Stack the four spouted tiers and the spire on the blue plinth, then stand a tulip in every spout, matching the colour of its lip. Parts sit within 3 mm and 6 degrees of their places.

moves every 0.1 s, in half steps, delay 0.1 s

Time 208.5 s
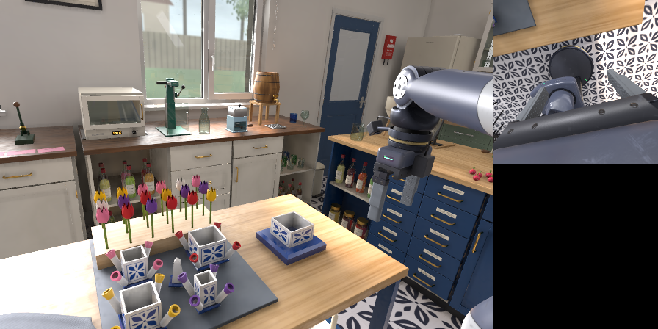C520 R575566377501600500581499559110e578504292

hold
R500494500
R500480500e500482500
R501464502e500464500
R501454502e500456500
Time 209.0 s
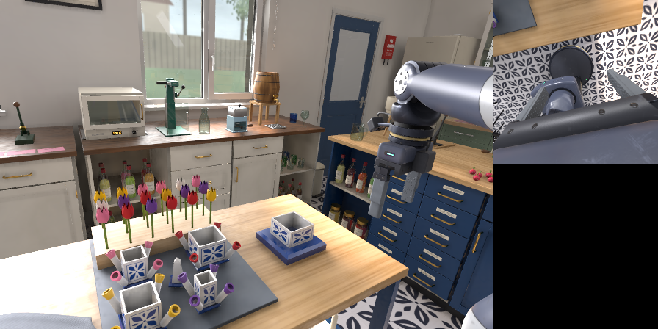C520 R575563377501600500581499559110e578503292

R500454500e500460500
R500456500e500460500
R500468500e500460500
R500484500e500472500
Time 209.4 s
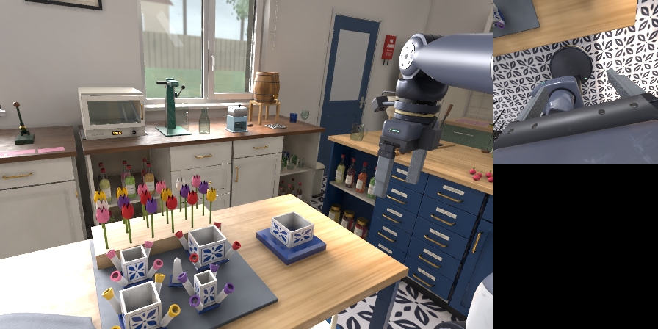C520 R575553377501600500581499559110e578493292

hold
hold
R501500502
hold
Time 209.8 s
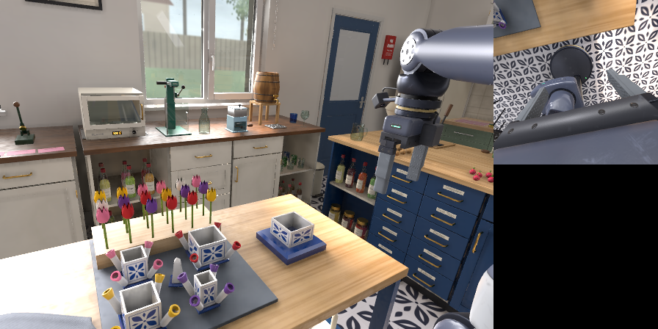C520 R575552377501600500581499559110e578490292

hold
B509500500
B523501500
B534501500
B535501500
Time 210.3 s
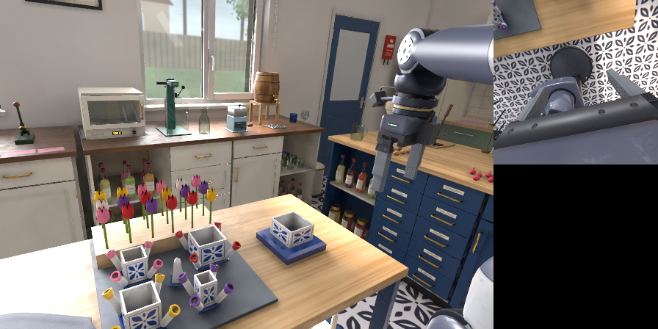C520 R573552380500600501581499559110e576490296

B526500500
hold
hold
hold
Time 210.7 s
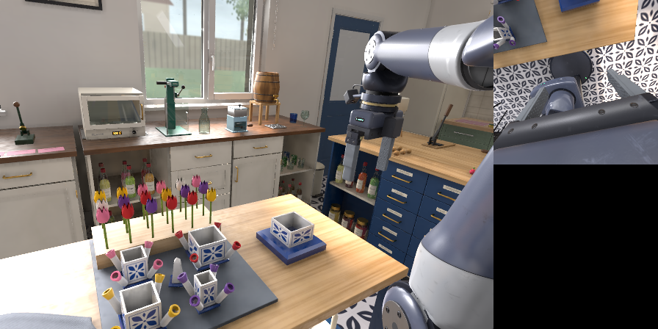C520 R565553390501600500581499559110e569490305

hold
hold
hold
hold
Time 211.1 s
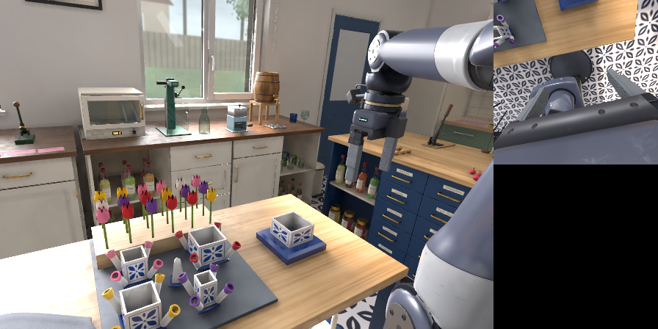C520 R566552389501600500581499559110e569490304

R485510506
R466524515
R444538525500502500500
R427550532
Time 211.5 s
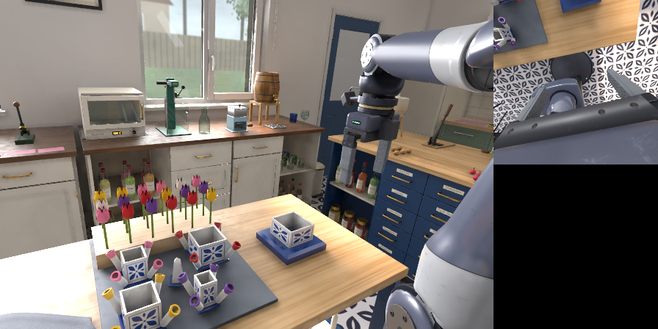C520 R562555390501600500581499559110e570489306

R415558536500502500500
R409560538498504501500
R407560540500504503500
R406562541501504502500
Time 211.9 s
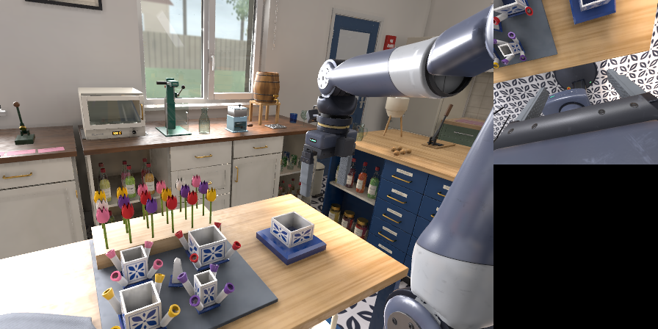C520 R544567398501600500582499557110e569488320

R406562541
R406562541501504502500
R406562541
R406562541500504503500
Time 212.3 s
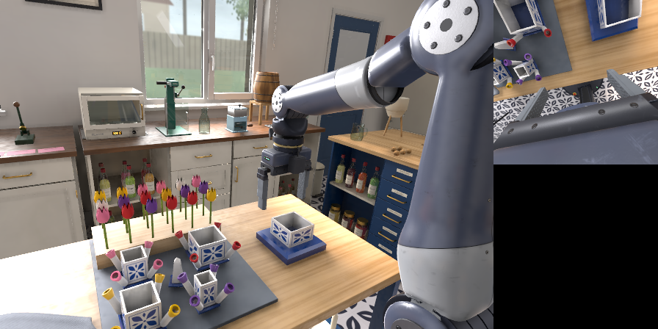C520 R523581407501600500583499555110e559490337

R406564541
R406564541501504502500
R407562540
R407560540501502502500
